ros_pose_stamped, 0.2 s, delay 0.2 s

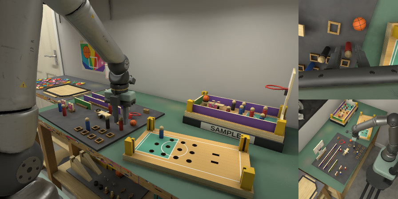R 424 78 902, 0 0 -100, 26 -97 0, 32. Base. Camera -36 -403 1221, 76 56 -33, 60 -80 1
pose: {position: {x: 0.4235, y: 0.0777, z: 0.9023}, orientation: {x: -0.992, y: -0.129, z: 0.002, w: 0.002}}
gripper: {position: 0.0315}
base: {forward: 0.0000, left: 0.0000, turn_left: 0.000}

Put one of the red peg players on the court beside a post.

pose: {position: {x: 0.4234, y: 0.0779, z: 0.8967}, orientation: {x: -0.992, y: -0.129, z: 0.002, w: 0.002}}
